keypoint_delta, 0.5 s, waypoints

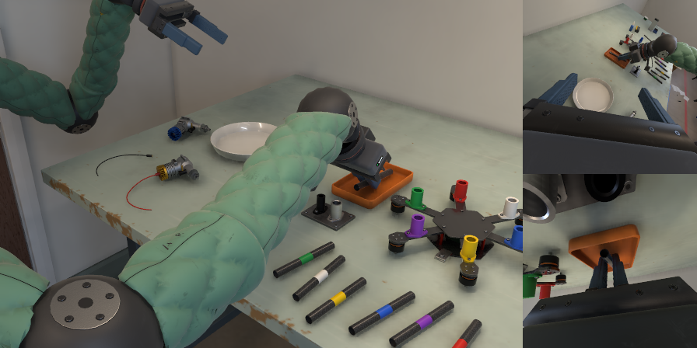R 185 487 875, 44 76 48, -73 0 68, 11. L -101 297 1068, 81 48 -34, -33 -11 -94, 110. Camera 511, 0 48 88, 100 1 0

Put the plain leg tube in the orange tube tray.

R499477498517503479478502516 L500500500500500500500500500
